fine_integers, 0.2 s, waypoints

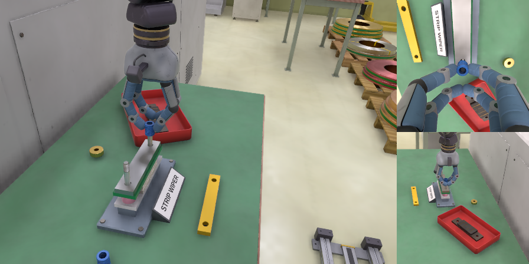R 744 -314 122, 1 0 -100, 100 -1 1, 13, tips 19 -14 146, 18 14 146, -18 6 143, -18 -6 143. Base. Camera 578 185 433, 12 -83 -54, -98 -19 6
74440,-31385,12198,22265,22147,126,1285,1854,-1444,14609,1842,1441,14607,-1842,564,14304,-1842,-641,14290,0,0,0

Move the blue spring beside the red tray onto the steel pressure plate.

74441,-31384,10698,22263,22148,127,17,1862,-380,14139,1842,-93,13953,-1842,-70,14014,-1842,-4,13999,-2,2,-2
